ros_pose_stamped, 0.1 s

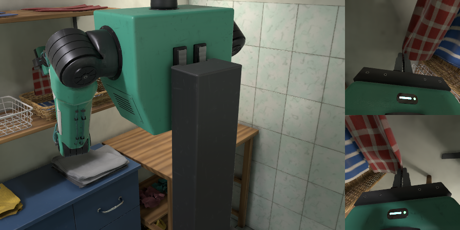R 818 -126 552, 92 15 -37, 37 6 93, 3. L 774 152 549, 91 14 -38, -38 -7 -92, 3. Base. Camera -685 542 894, 73 -56 -38, -61 -79 0
right_pose: {position: {x: 0.8179, y: -0.1259, z: 0.5520}, orientation: {x: 0.538, y: 0.630, z: 0.427, w: 0.362}}
right_gripper: {position: 0.0034}
left_pose: {position: {x: 0.7736, y: 0.1523, z: 0.5488}, orientation: {x: -0.635, y: 0.537, z: -0.364, w: 0.420}}
left_gripper: {position: 0.0035}
base: {forward: 0.0000, left: 0.0000, turn_left: 0.000}

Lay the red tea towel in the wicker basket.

right_pose: {position: {x: 0.8355, y: -0.1230, z: 0.5429}, orientation: {x: 0.542, y: 0.634, z: 0.422, w: 0.356}}
right_gripper: {position: 0.0000}
left_pose: {position: {x: 0.7911, y: 0.1552, z: 0.5389}, orientation: {x: -0.638, y: 0.541, z: -0.358, w: 0.415}}
left_gripper: {position: 0.0006}
base: {forward: 0.0000, left: -0.0001, turn_left: 0.000}
